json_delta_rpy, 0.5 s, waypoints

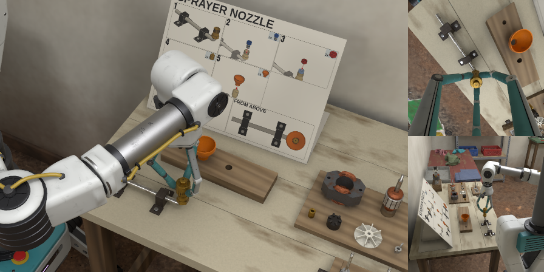R 537 21 86, 5 0 -100, 89 45 4, 23, tips 0 -15 198, 13 7 198, -20 14 199. Camera 890 -743 1123, -26 64 -73, 91 42 5

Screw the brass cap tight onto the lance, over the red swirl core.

{"arm": {"position": {"x": 2.0, "y": -1.8, "z": -2.1}, "rotation": {"roll": -0.1, "pitch": 1.3, "yaw": -71.7}, "grip": 0.05, "thumb": {"thumb_x": 0.0, "thumb_y": 10.1, "thumb_z": -2.9}, "index": {"index_x": -20.2, "index_y": -6.1, "index_z": -7.1}, "middle": {"middle_x": 23.0, "middle_y": -16.7, "middle_z": -10.2}}}
